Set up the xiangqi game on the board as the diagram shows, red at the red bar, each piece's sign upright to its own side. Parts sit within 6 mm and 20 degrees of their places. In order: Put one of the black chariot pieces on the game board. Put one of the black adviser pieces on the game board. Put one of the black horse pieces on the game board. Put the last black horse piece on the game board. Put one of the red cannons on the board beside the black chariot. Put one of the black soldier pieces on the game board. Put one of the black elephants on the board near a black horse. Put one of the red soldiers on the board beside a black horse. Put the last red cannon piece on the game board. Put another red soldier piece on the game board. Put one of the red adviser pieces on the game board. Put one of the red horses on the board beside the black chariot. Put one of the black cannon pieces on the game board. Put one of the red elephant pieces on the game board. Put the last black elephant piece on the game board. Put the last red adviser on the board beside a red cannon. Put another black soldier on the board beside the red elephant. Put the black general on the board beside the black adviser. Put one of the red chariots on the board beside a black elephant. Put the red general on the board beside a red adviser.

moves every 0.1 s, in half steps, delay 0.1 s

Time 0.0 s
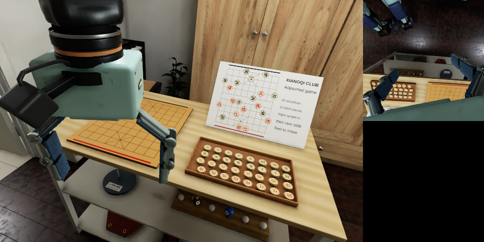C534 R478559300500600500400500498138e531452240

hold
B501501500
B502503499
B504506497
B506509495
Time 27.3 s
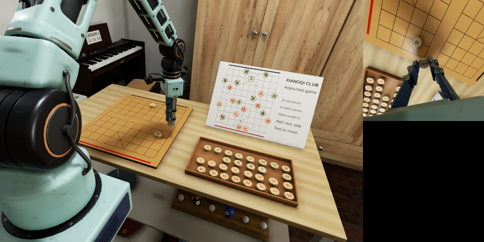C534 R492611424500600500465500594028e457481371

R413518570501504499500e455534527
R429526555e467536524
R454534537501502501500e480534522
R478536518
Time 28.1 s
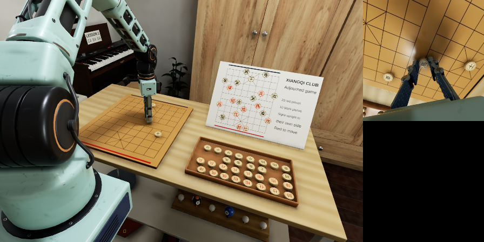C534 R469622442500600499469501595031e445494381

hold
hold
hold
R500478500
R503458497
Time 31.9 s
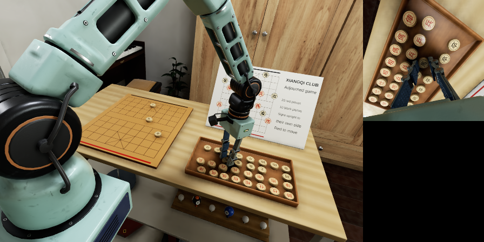C534 R549624383500600500454500589029e498487359

R481452515
R463458532
R440468551
R424478566499502499500
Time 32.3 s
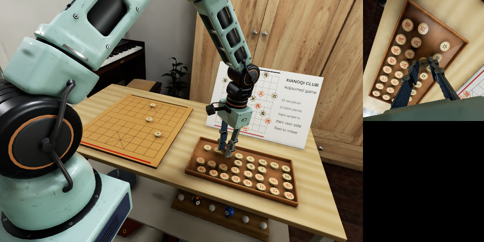C534 R545615387500600501454500589029e491481358

R416486575
R412492580
R411496579
R411496579
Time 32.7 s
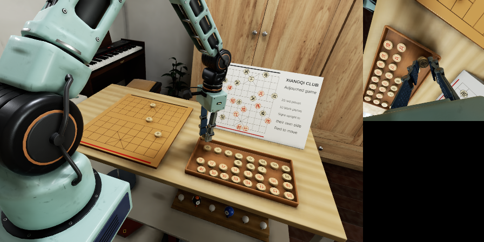C534 R526611403501600500455501589029e478479364

R409496580501502501500
R409498580
R411500579
R411500579
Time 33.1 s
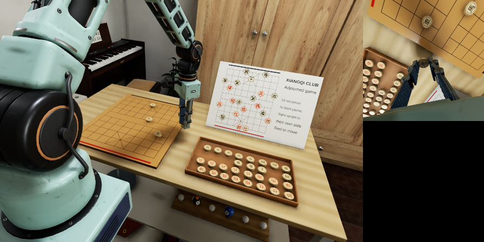C534 R506610420501600500456501590029e466481370

R409502580
R411502579
R411502579501502501500
R411504579
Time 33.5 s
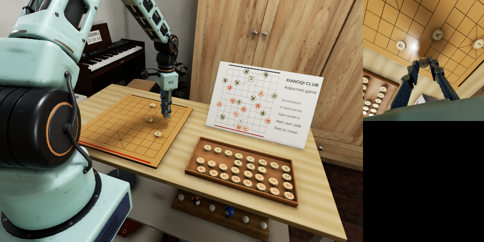C534 R486611437501600499456501590029e455487376

R414506578
R409508580
R409510580
R413514576
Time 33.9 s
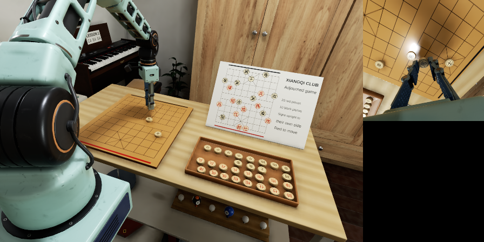C534 R466612454500600499457501590029e446497382

R426520565
R441526554
R458530538
R477534522501502501500
